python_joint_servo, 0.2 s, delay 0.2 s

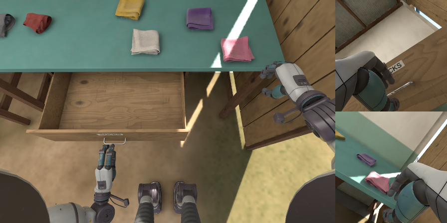R joints -18 50 14 142 10 -46 44, 479 -360 907, 40 0 -92, 92 0 40, 33, tips 21 31 153, 30 85 154, 6 85 155. L joints 3 49 -68 96 -112 -93 137, 266 257 657, 93 0 -36, -36 -1 -93, 36, tips 21 -30 153, 30 -88 155, 6 -86 155. Torso joints 491. Base. Head 0 69. Camera 165 0 1430, 36 0 -93, 0 -100 0
right.servo_j([-0.311, 0.871, 0.253, 2.480, 0.174, -0.805, 0.767])
right.gripper.move(0.033)
right.move_thumb(0.021, 0.031, 0.153)
right.move_index(0.030, 0.085, 0.154)
right.move_middle(0.006, 0.085, 0.155)
left.servo_j([0.045, 0.856, -1.185, 1.670, -1.954, -1.626, 2.397])
left.gripper.move(0.036)
left.move_thumb(0.021, -0.030, 0.153)
left.move_index(0.030, -0.088, 0.155)
left.move_middle(0.006, -0.086, 0.155)
torso.move(0.491)
base.move(0.000, 0.000, 0.000)
head.move(0.001, 1.201)

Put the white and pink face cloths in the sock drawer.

left.servo_j([-0.021, 1.027, -1.191, 1.866, -1.906, -1.571, 2.357])
left.gripper.move(0.035)
left.move_index(0.030, -0.086, 0.155)
left.move_middle(0.006, -0.086, 0.154)
head.move(0.000, 1.199)
